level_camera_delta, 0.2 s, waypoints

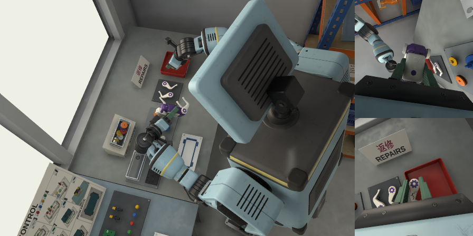R -175 1322 947, -49 84 22, 41 0 91, 26. L -152 1272 655, 56 24 80, -56 82 15, 41. Base. Camera 1397, -9 89 44, 99 10 0

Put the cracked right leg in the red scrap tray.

R500556533504527505474 L500499500500500500490 B500500500
